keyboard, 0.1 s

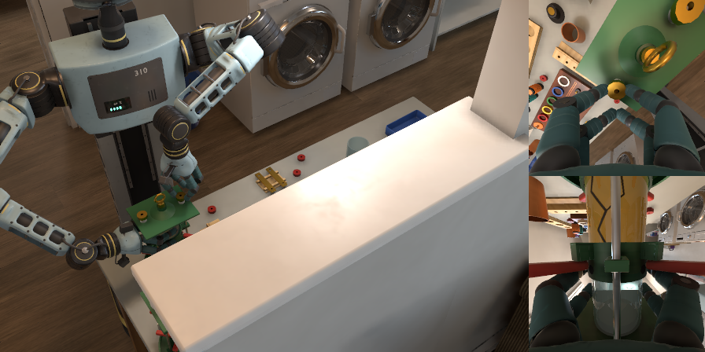R -280 1188 989, 81 21 54, -56 0 83, 68, tips 19 -42 131, 19 43 131, -19 38 131, -19 -38 131. L -226 1100 1039, 0 100 0, -95 0 32, 18, tips 19 17 130, 19 -18 131, -19 -6 127, -19 6 127. Base. Camera 1343, -1 71 70, 100 2 0

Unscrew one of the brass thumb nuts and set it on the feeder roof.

R> x15 L> a1 q2 x14 thumb 0 6 1 index 0 -10 3 middle 0 -2 0 ring 0 3 0
